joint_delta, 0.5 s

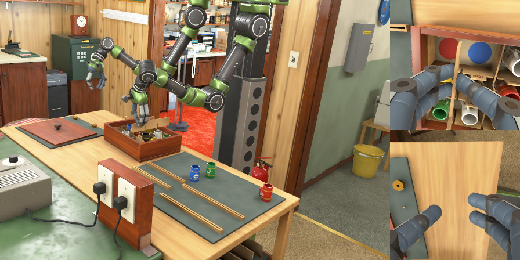R joints 30 19 104 27 -93 143, 555 -434 167, 0 0 -100, -96 -27 0, 30, tips 0 -24 146, 12 23 147, -12 23 147. L joints -6 23 97 34 -108 117, 580 128 147, -3 12 -99, 13 -98 -12, 0, tips 0 7 145, 12 -6 147, -12 -7 146. Torso joints 693. Base. Camera 1301 1477 675, -57 -75 -34, -81 58 9

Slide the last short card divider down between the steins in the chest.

R500500500500500500499t500500500i500500501m500500500 L494492486501515488500t500476486i500523487m500520489 B500500500
